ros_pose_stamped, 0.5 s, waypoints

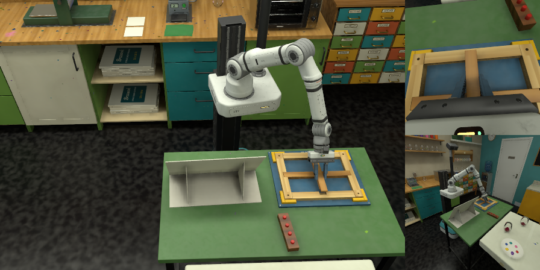R 630 241 58, 57 -10 -82, -17 -98 0, 29. Base. Camera 1662 -518 1470, -70 14 -70, 20 98 -1
pose: {position: {x: 0.6299, y: 0.2414, z: 0.0575}, orientation: {x: 0.949, y: -0.083, z: 0.301, w: 0.026}}
gripper: {position: 0.0293}
base: {forward: 0.0000, left: 0.0000, turn_left: 0.000}

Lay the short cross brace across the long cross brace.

pose: {position: {x: 0.6304, y: 0.2391, z: 0.0513}, orientation: {x: 0.950, y: -0.084, z: 0.301, w: 0.027}}
gripper: {position: 0.0144}
base: {forward: -0.0001, left: 0.0000, turn_left: 0.000}
